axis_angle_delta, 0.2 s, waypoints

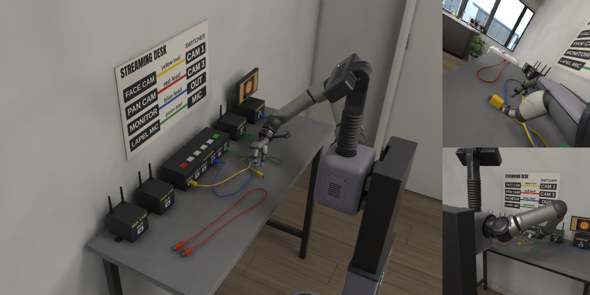R 418 -115 42, -22 47 -85, 32 86 39, 9, tips 16 23 105, 18 56 105, 4 34 54, -8 32 49. Base. Camera -236 1293 1164, 42 -71 -56, -86 -51 0

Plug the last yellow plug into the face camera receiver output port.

position: -0.1 0.2 0.0; rotation: -0.97 0.26 0.00 1.7; gripper: 0.9; thumb: 0.0 -0.1 0.0; index: 0.0 0.0 0.0; middle: 0.0 0.0 0.0; ring: 0.0 0.0 0.0
